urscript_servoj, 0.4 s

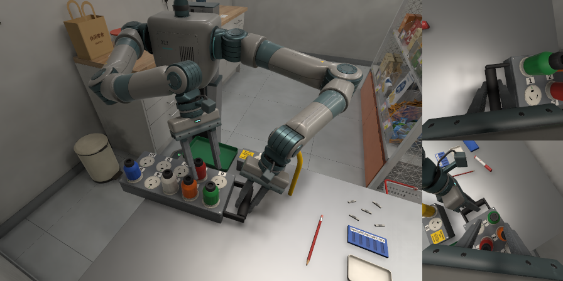R joints 84 -16 -68 69 -117 92 32, 618 293 175, 25 27 -93, 73 -68 0, 64. L joints 81 70 -89 102 -87 63 29, 609 413 30, 23 -29 -93, -4 -96 29, 30. Torso joints 678. Camera 1000 440 646, -71 -24 -66, -31 95 -2
servoj([1.4632, -0.2812, -1.1825, 1.2116, -2.0384, 1.6006, 0.5671]) # right
rq_move(127) # right
servoj([1.4092, 1.2265, -1.5467, 1.7733, -1.5123, 1.1008, 0.5017]) # left
rq_move(196) # left
set_torso([0.678])

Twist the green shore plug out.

servoj([1.4994, -0.3684, -1.1800, 0.9685, -2.0159, 1.5432, 0.4152]) # right
servoj([1.4087, 1.2265, -1.5466, 1.7734, -1.5098, 1.1002, 0.4965]) # left
rq_move(255) # left
